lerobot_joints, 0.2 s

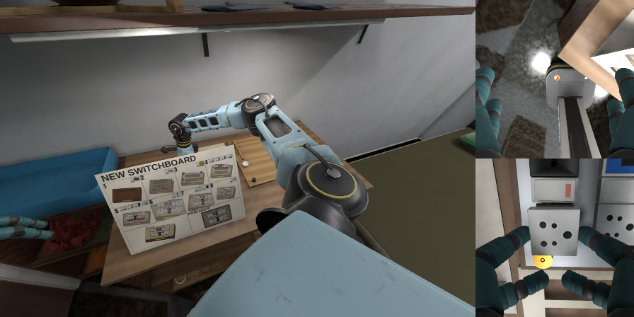R joints 88 48 -108 70 -79 66 -125, 564 -322 77, 4 11 -99, 81 -58 -3, 41, tips 19 -29 132, 19 28 130, -19 14 109, -19 -13 109. L joints 117 30 -114 85 -66 83 -42, 522 142 271, 0 0 -100, 0 -100 0, 112, tips 19 66 131, 19 -66 131, -19 -66 131, -19 66 131. Torso joints 706. Base. Head -54 46. Camera 101 -67 627, 40 -57 -72, -81 -58 0
{"right_j1.pos": 87.6, "right_j2.pos": 48.0, "right_j3.pos": -108.3, "right_j4.pos": 69.6, "right_j5.pos": -78.9, "right_j6.pos": 66.1, "right_j7.pos": -125.2, "right_grip.pos": 37, "right_thumb_x.pos": 18.6, "right_thumb_y.pos": -29.0, "right_thumb_z.pos": 131.9, "right_index_x.pos": 18.6, "right_index_y.pos": 28.1, "right_index_z.pos": 130.5, "right_middle_x.pos": -18.6, "right_middle_y.pos": 14.0, "right_middle_z.pos": 108.7, "right_ring_x.pos": -18.6, "right_ring_y.pos": -13.3, "right_ring_z.pos": 109.0, "left_j1.pos": 117.4, "left_j2.pos": 30.1, "left_j3.pos": -114.5, "left_j4.pos": 84.8, "left_j5.pos": -65.6, "left_j6.pos": 83.0, "left_j7.pos": -41.8, "left_grip.pos": 100, "left_thumb_x.pos": 18.6, "left_thumb_y.pos": 66.1, "left_thumb_z.pos": 131.0, "left_index_x.pos": 18.6, "left_index_y.pos": -66.1, "left_index_z.pos": 131.0, "left_middle_x.pos": -18.6, "left_middle_y.pos": -66.1, "left_middle_z.pos": 131.0, "left_ring_x.pos": -18.6, "left_ring_y.pos": 66.1, "left_ring_z.pos": 131.0, "t1.pos": 705.8, "forward.pos": 0.0, "left.pos": 0.0, "turn_left.pos": 0.0, "pan.pos": -54.4, "tilt.pos": 45.8}

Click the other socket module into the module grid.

{"right_j1.pos": 87.2, "right_j2.pos": 48.2, "right_j3.pos": -108.3, "right_j4.pos": 69.7, "right_j5.pos": -78.9, "right_j6.pos": 65.7, "right_j7.pos": -125.4, "right_grip.pos": 23, "right_thumb_x.pos": 18.6, "right_thumb_y.pos": -25.1, "right_thumb_z.pos": 131.1, "right_index_x.pos": 18.6, "right_index_y.pos": 21.2, "right_index_z.pos": 129.1, "right_middle_x.pos": -18.6, "right_middle_y.pos": 14.0, "right_middle_z.pos": 108.6, "right_ring_x.pos": -18.6, "right_ring_y.pos": -13.3, "right_ring_z.pos": 109.0, "left_j1.pos": 117.4, "left_j2.pos": 30.1, "left_j3.pos": -114.5, "left_j4.pos": 84.8, "left_j5.pos": -65.6, "left_j6.pos": 83.0, "left_j7.pos": -41.8, "left_grip.pos": 100, "left_thumb_x.pos": 18.6, "left_thumb_y.pos": 66.1, "left_thumb_z.pos": 131.0, "left_index_x.pos": 18.6, "left_index_y.pos": -66.1, "left_index_z.pos": 131.0, "left_middle_x.pos": -18.6, "left_middle_y.pos": -66.1, "left_middle_z.pos": 131.0, "left_ring_x.pos": -18.6, "left_ring_y.pos": 66.1, "left_ring_z.pos": 131.0, "t1.pos": 705.8, "forward.pos": 0.0, "left.pos": 0.1, "turn_left.pos": 0.0, "pan.pos": -54.2, "tilt.pos": 45.8}
